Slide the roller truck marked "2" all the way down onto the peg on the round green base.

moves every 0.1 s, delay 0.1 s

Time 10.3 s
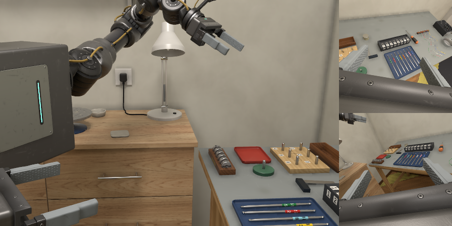C516 R467562367577507564563511423110e365586297 L547525490575550456449499414110e473511574

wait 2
R500499500
R500497500
R500496500e500496500 L500500500e502500501
R500495500e499494501 Le503500501
R500494500e499493501
R500493500e500492500 Le503500501
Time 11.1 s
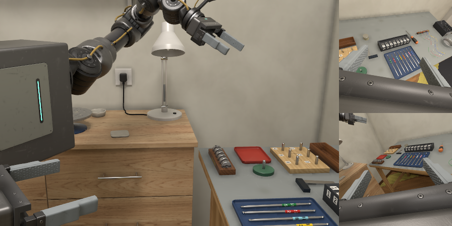C516 R467560367577507564563510423110e365583297 L547525490575550456449499414110e475511574

R500491500e500491500 Le503499501
R500490500e500490500 Le504499501
R500488500e500489500 Le504499502
R500488500e500488500 L500501500e503499502
R500487500e500487500 Le503497502
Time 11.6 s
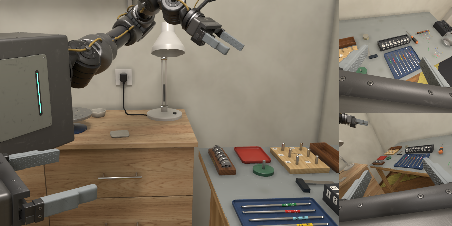C516 R467555367577507564563511423110e365578297 L547525490575550456449499414110e476511575

R499486500e499486500 Le502496502
R499484500e499485500 Le501494502
R500484500e500484500 Le499492502
R500483500e500483500 Le497490503
R500483500e500483500 Le495488503
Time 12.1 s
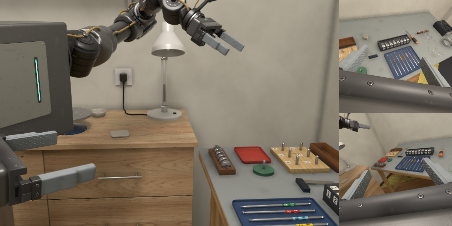C516 R467547367577507564563511423110e365570297 L547525490575550456449499414110e476508576

R500482500e500482500 Le494486503
R500481500e500481500 Le494485503
R500481500e500481500 Le495484503
R500481500e499480500 Le495483503
R500480500e500480500 Le494481503
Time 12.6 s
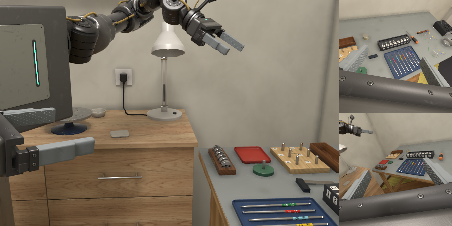C516 R467538367577507564563511423110e365560297 L548525490575550456449499414110e474500578

R500480500e500480500 Le491474502
R500480500e500480500 L499500499e488463501
R499480500e500480500 Le487453498
R499480499e500480500 Le490450496
R500479500e500480500 Le494454494
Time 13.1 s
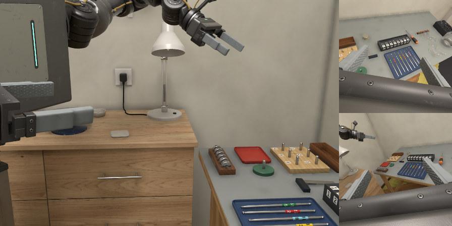C516 R467528367577507564563511423110e365550296 L547526490575550456450499414110e469481577

R500480500e500480501 Le499463495
R500480500e500480501 L500500501e503474497
R500481500e499481501 Le504484500
R500482500e500482500 Le505491502
R500482500e500482500 Le505494502
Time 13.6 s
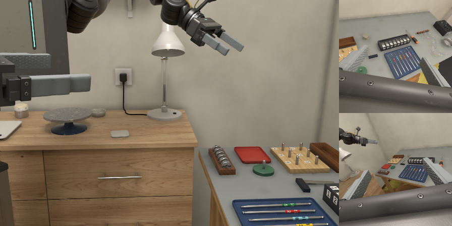C516 R467518367577507564563511423110e365540297 L547525490575550456450499414110e470468576

R500482500e500482500 Le505495502
R500483500e500483500 Le505495502
R500485500e500485500 L500500500e505495501
R500485500e500485500 Le504495501
R500485500e500486500 L500499500e504495501
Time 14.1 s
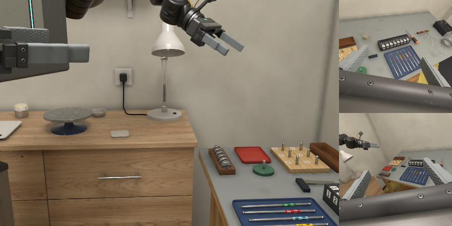C516 R467509367577507564563511423110e365532297 L547525490575550456449499414110e473466577

R500487500e500487500 Le504495500
R500488500e500488500 Le504495500
R500489500e500489500 Le503495500
R500490500e500490500 Le503496500
R500492500e500492500
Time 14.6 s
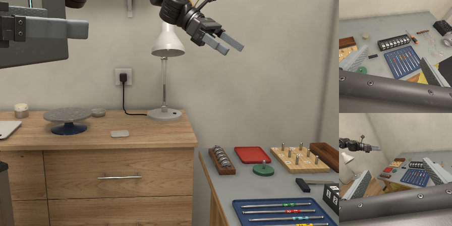C516 R467503367577507564563511423110e365526297 L547525490575550456449499414110e475463577

R500492500e500493500
R500494500e500494500
R499495500e500495500
R499497500e500497500
R500498500e500498500
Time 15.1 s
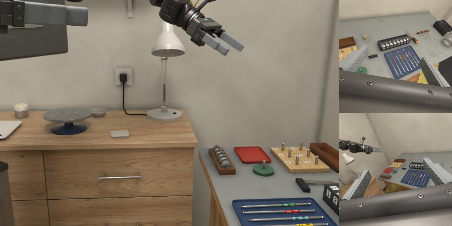C516 R467500367577507564563511423110e365523297 L547525490575550456449499414110e476462577

hold
R500499500
hold
L500499500
hold
L500500501
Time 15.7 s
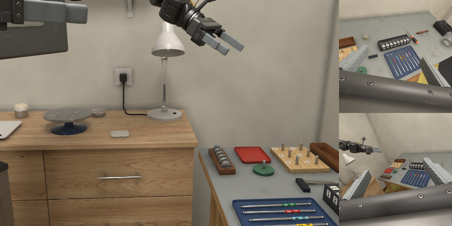C516 R467499367577507564563511423110e365523297 L547525490575550456449499414110e476462577

L502505503500498500500
L505512507500496500500
L510523513500491501500
L514532519501485501500
L515537523501481501500
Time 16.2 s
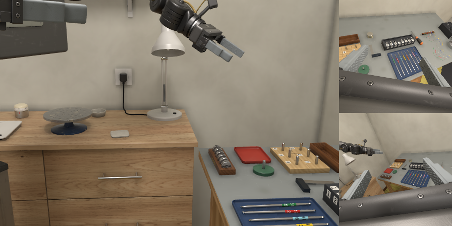C516 R467499367577507564563511423110e365523297 L551533495579550465460499408110e480467576

L514537523501480502500
L512535522501480502500
L509532521501479501500
L507531520501479501500
L506530520500479501500
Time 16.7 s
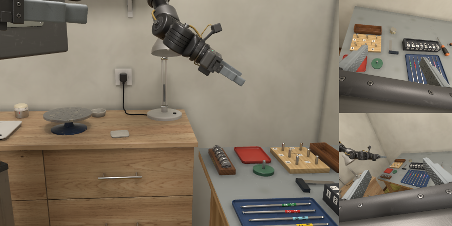C516 R467499367577507564563511423110e365523297 L557551506585553495494499400110e492480570

L505528519500479501500
L504527518500479502500
L503521514500482501500
L502515510500487501500
L500512508500490500500e502515494
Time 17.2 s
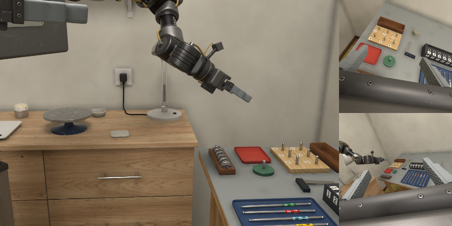C516 R467499367577507564563511423110e365523297 L559563514581555521525499403110e500491563

L500511508500490501500e500521497
L500514511500487501500e501526494
L499519513500483501500
L500522513500481501500
L499522513500480501500
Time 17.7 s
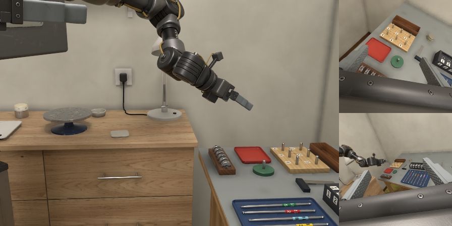C516 R467499367577507564563511423110e365523297 L558571520573556540548499413110e501504559

L497523513500479501500
L496522513499479501460
L496521512499480501460
L495521512499480501460
L495520510500480501460
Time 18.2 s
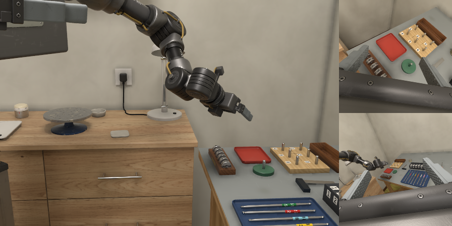C516 R467499367577507564563511423110e365523297 L557583526553558562576499435093e502519551

L494521509500479501460
L493520508499480501471
L493520508499480500500
L492520508499480500500
L492520507499480500500
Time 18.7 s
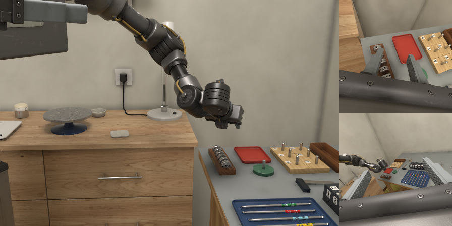C516 R467499367577507564563511423110e365523297 L553593531527560575594500466050e501531541

L493520506499480501500
L493520505499480501500e490526479
L492519504499481500500e488525482
L492517503499483500500e490521483
L494513502499487500500
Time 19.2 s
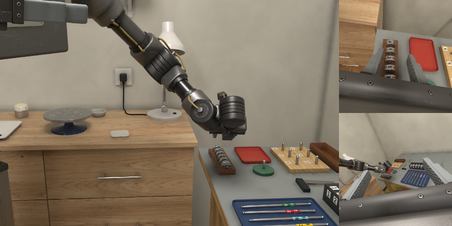C516 R467499367577507564563511423110e365523297 L549603533500561579600500500050e496543531

L496509501500491500500
hold
L500501500
hold
hold
L500505504
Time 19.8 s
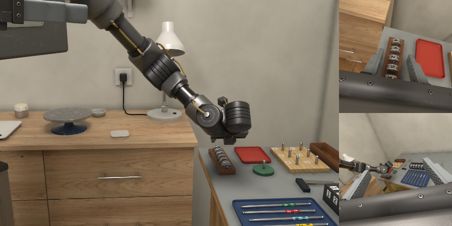C516 R467499367577507564563511423110e365523297 L548606533494561579600500508050e496546528

L501511507501500500500
L501518509502500500500
L502521509503500500500
L501521507503501500500
L500519503
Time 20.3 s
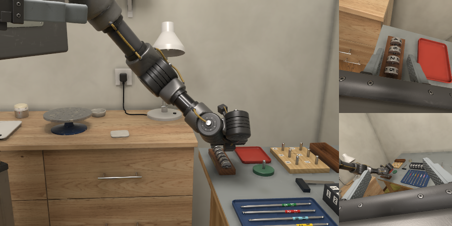C516 R467499367577507564563511423110e365523297 L549614537493558581600500508050e494551522

L500516501
L500514500501500500500
L500509500
L500506500
hold
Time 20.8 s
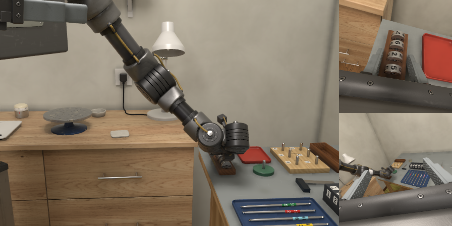C516 R467499367577507564563511423110e365523297 L549620538494557582600500508050e492554516

L500501500
hold
L500500499500500500460
L500500499500500500460
L500500500500500500460
hold
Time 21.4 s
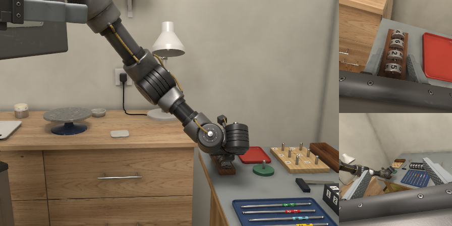C516 R467499367577507564563511423110e365523297 L549621538494557582600500508050e492554515

hold
L500500500500500500463
hold
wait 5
L500495500
L500489500
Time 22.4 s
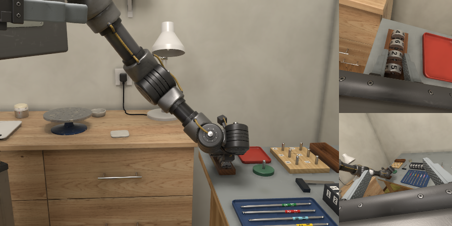C516 R467499367577507564563511423110e365523297 L549621538494557582600500508031e492554516

L500480501
L501475500498501498500
L507477496488505493500
L515481491478507486500
L520485488474501477500
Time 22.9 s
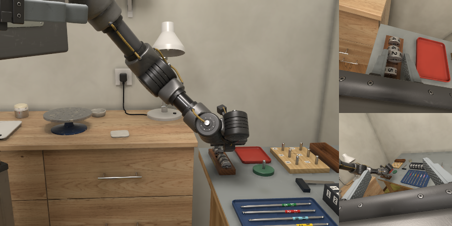C516 R467499367577507564563511423110e365523297 L551611536501566575600494503031e490550529

L521490488476490472500
L520495488481481470500e484521477
L520498488485476470500
L519500487486473471500
L518500488486471472500
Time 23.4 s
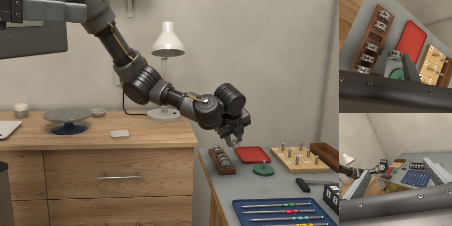C516 R467499367577507564563511423110e365523297 L561607530525582551582454535031e481559519

L516501488485469474500
L515501488485468475500
L514502488485468477500
L515503488485467478500
L515503488484467479500
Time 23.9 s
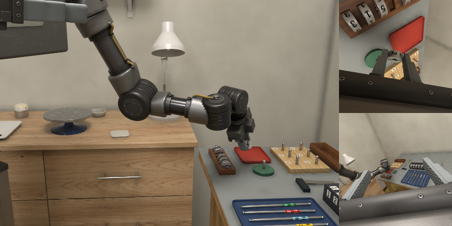C516 R467499367577507564563511423110e365523297 L569608525535582546525445580031e482563498

L514503488484466480500
L514503488485466481500
L514504488485465481500
L513505489486466481500
L513505490486468482500
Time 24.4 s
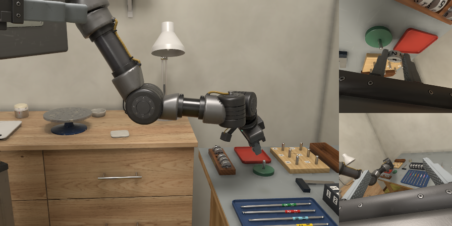C516 R467499367577507564563511423110e365523297 L576610520536582545457472586031e489559480

L511506491488472485500
L509507493490477488500
L506508495493485491500
L504506498496491494500
L501504499
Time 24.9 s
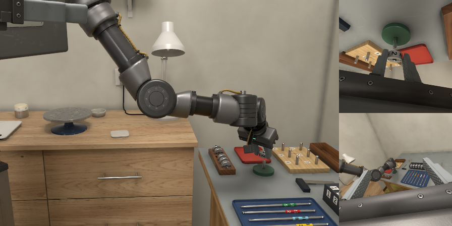C516 R467499367577507564563511423110e365523297 L581613516536582545423499564031e494555473

hold
hold
hold
L500501500
L500503500
L500504500
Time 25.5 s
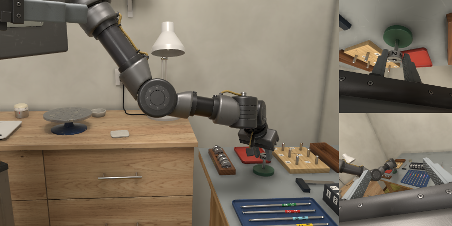C516 R467499367577507564563511423110e365523297 L581615516536582545422500562031e494555473

L500505500
L500504500
L500504500
hold
hold
